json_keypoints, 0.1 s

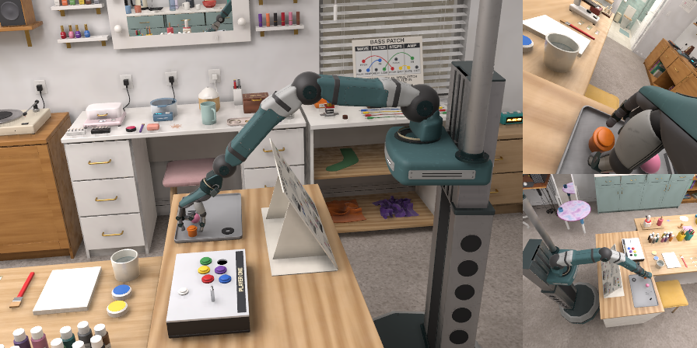R 776 106 33, 2 17 -98, 99 -12 0, 28, tips 15 17 124, 15 76 125, 6 43 74. Base. Camera 365 1611 899, 11 -91 -41, -99 -9 -5
{"arm": {"points": [774.2, 84.7, 150.9, 752.6, 108.4, 32.8, 800.0, 102.9, 32.7], "thumb": [15.2, 17.2, 124.2], "index": [15.2, 76.5, 125.2], "middle": [6.3, 43.3, 74.2]}, "base": [0.0, 0.0, 0.000]}

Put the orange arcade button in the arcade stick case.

{"arm": {"points": [773.6, 84.8, 151.2, 753.2, 108.3, 33.0, 798.9, 102.9, 33.0], "thumb": [15.2, 19.7, 124.3], "index": [15.2, 73.8, 125.2], "middle": [6.2, 43.7, 73.5]}}
